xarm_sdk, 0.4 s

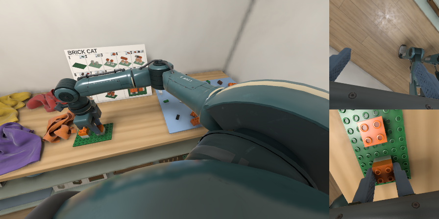R 503 -35 45, 1 0 -100, 86 -52 1, 31. L 335 469 225, 0 0 -100, 0 -100 0, 110. Base. Head -44 46. Camera 87 -56 463, 50 -48 -72, -69 -72 0
right.set_servo_cartesian([503.3, -35.1, 44.5, 179.6, -0.1, 58.8])
right.set_gripper_position(236)
left.set_servo_cartesian([335.5, 468.7, 225.1, -180.0, 0.0, -0.1])
left.set_gripper_position(850)
base.move(0.0, 0.0, 0.0)
head.move(-43.9, 46.2)

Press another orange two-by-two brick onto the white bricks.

right.set_servo_cartesian([503.4, -35.0, 43.9, 179.7, 0.3, 58.8])
right.set_gripper_position(352)
left.set_servo_cartesian([335.7, 468.9, 225.3, -180.0, 0.0, -0.1])
base.move(-0.2, -0.2, 0.0)
head.move(-43.8, 46.2)
